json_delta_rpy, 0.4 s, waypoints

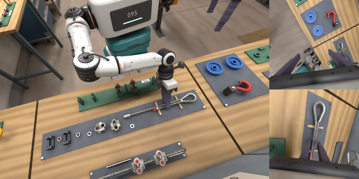R 513 15 33, 42 -6 -91, 90 -12 42, 29. L 326 327 300, 0 0 -100, 88 -47 0, 128. Base. Camera 683 -216 646, -46 16 -87, 42 91 -5

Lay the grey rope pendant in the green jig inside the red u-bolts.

{"right": {"position": {"x": 5.6, "y": -0.7, "z": -10.4}, "rotation": {"roll": 0.1, "pitch": -0.1, "yaw": 0.0}}, "left": {"position": {"x": 0.0, "y": -0.5, "z": 0.0}, "rotation": {"roll": 0.3, "pitch": 0.0, "yaw": -0.7}}, "base": {"forward": -0.2, "left": 0.1, "turn_left": 0.0}}
